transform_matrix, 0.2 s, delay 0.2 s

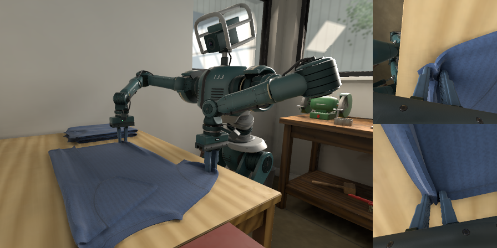R 425 -296 815, 0 0 -100, 100 0 0, 18. L 294 220 814, 1 0 -100, 100 0 1, 18. Base. Camera 779 742 1101, -57 -80 -19, -81 58 1
right matrix: 0.000 1.000 0.004 0.425 1.000 0.000 -0.004 -0.296 -0.004 0.004 -1.000 0.815; gripper: 0.018
left matrix: -0.004 1.000 0.009 0.294 1.000 0.004 -0.002 0.220 -0.002 0.009 -1.000 0.814; gripper: 0.018
base: 0.000 0.000 0.000

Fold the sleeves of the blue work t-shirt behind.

right matrix: 0.001 1.000 0.000 0.431 1.000 -0.001 0.000 -0.297 0.000 0.000 -1.000 0.812; gripper: 0.007
left matrix: -0.002 1.000 0.008 0.300 1.000 0.002 -0.004 0.220 -0.004 0.008 -1.000 0.812; gripper: 0.007
